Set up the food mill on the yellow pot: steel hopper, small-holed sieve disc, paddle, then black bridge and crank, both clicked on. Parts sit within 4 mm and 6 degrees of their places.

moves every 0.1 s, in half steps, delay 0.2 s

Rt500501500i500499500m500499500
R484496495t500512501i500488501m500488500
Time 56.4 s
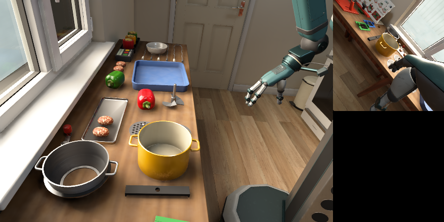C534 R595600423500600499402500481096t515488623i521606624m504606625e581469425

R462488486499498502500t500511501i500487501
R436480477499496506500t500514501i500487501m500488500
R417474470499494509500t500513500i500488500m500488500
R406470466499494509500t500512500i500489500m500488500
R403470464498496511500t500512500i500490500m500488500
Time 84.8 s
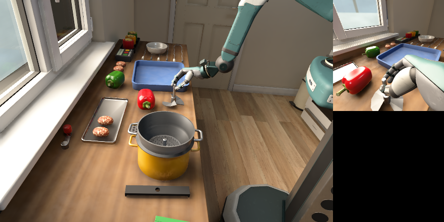C534 R520622485436571469456500590014t515533624i521562626m504562625e591502467

Rt500499500i500499499m500495500
Rm500495500
Rm500495500
Rt500507498i500495499m500500499
Rt500509498i500494499
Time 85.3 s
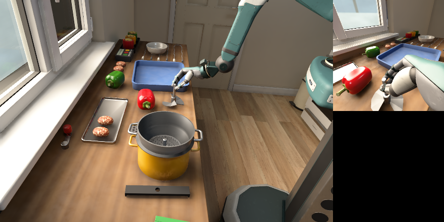C534 R520622485436571469456500590008t515533625i521558625m504555626e591502467

Rt500507498i500495499
Rt500506499
Rt500505499
hold
R501496498
R499482497
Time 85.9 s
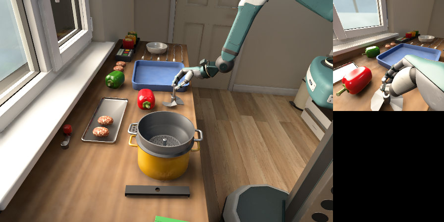C534 R520622485436571469456500590006t515534625i521557626m504555625e591502467

R499466490500498500500
R499458467500494500500t502506499m500499500
R499454441500488500500i499495499
R496450422500484500500t502507498i499494498m500498499
R494444414500484500500t502507498
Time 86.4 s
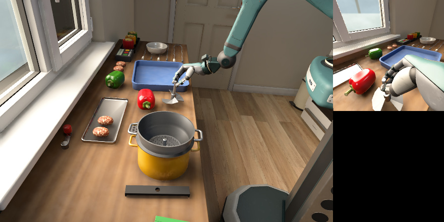C534 R520615480438571467453500588006t514535625i521557626m504555625e593497465

R491440412500482500500
R488440413500482500500
R485440411500482500500
R485442411500482500500
R483442410500482500500
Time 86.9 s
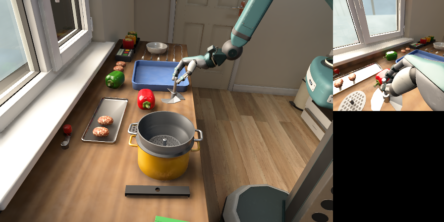C534 R517598455444571457439500579006t515535625i521556626m504554625e601483451

R481444409499482502500
R479448407497482501500
R481450406498482499500
R482454404500482500500
R483460402500482500500
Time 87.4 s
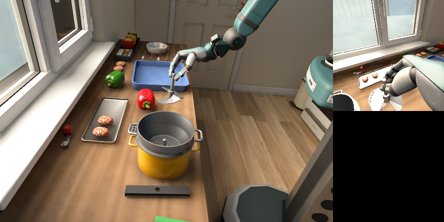C534 R513585434451571449428500569006t515535625i521556626m504554625e608476442

R483470398500482500500
R484478396500480500500
R487492396500482500500
R490504398499482502500t503507498i500493498m500499500
R496522415499486502500
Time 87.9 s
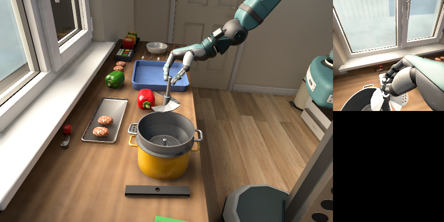C534 R509577408461571442417500556006t515535625i521556626m504554625e611474434

R500538439500490500500
R502550466500494500500
R501558487
R501550498
R502536501
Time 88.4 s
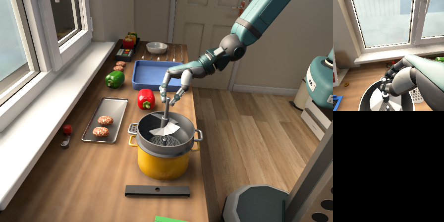C534 R508586391467571438412500547006t515534625i522556626m504554625e605480426

R502518501
hold
hold
hold
R501508503500500496500
